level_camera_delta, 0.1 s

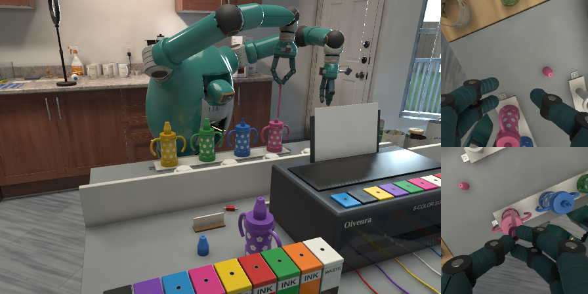R 241 173 1231, -7 100 -6, -100 -7 1, 0, tips 0 -8 145, 12 9 146, -12 2 144. L 436 255 1249, 0 100 0, -7 0 -100, 35, tips 0 27 145, 12 -26 147, -12 -26 147. Base. Camera 491, 0 35 94, 100 0 0

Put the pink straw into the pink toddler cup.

R498506535501500501500t500505498i500492497m500499499 L537499506499502500501t500499500i500499500m500500500 B500500500
